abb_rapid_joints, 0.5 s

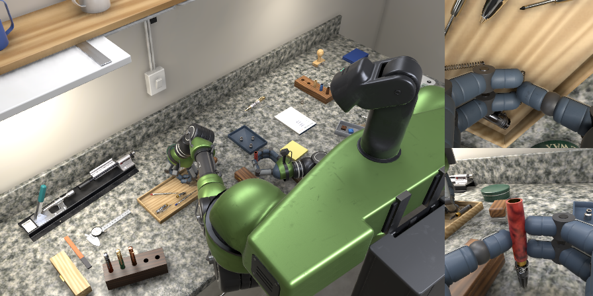R joints 23 4 81 88 -90 -3, 614 -215 61, 89 46 -5, 46 -89 0, 9, tips 0 -13 129, 12 13 130, -12 12 130. L joints -23 43 48 -37 -74 -110, 711 23 6, 0 0 -100, 75 66 0, 0, tips 0 7 129, 12 -6 130, -12 -5 131. Torso joints 683. Base. Camera -263 502 1206, 60 -40 -70, -56 -83 -1
T_ROB_R: MoveAbsJ [23.4,3.6,81.1,87.8,-90.5,-3.5], vmax, fine, tool0;
T_ROB_R: g_MoveTo 8.8;
T_ROB_R: Set_thumb [0.0,-13.4,129.2];
T_ROB_R: Set_index [11.5,12.6,130.3];
T_ROB_R: Set_middle [-11.5,12.5,130.2];
T_ROB_L: MoveAbsJ [-23.0,42.9,47.6,-37.3,-74.5,-110.2], vmax, fine, tool0;
T_ROB_L: g_MoveTo 0.0;
T_ROB_L: Set_thumb [0.0,7.0,128.5];
T_ROB_L: Set_index [11.5,-5.5,130.4];
T_ROB_L: Set_middle [-11.5,-5.2,131.0];
Set_torso [682.7];
Set_base [0.0,0.0,0.0];

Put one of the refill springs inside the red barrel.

T_ROB_R: MoveAbsJ [23.4,3.5,81.2,87.8,-90.5,-3.5], vmax, fine, tool0;
T_ROB_R: g_MoveTo 0.0;
T_ROB_R: Set_thumb [0.0,-9.3,127.2];
T_ROB_R: Set_index [11.5,9.1,128.5];
T_ROB_R: Set_middle [-11.5,8.8,128.4];
T_ROB_L: MoveAbsJ [-23.0,42.5,51.5,-36.8,-77.3,-112.4], vmax, fine, tool0;
T_ROB_L: Set_thumb [0.0,4.2,127.2];
T_ROB_L: Set_index [11.5,-3.5,129.3];
T_ROB_L: Set_middle [-11.5,-1.6,129.1];
Set_base [0.0,0.1,0.0];
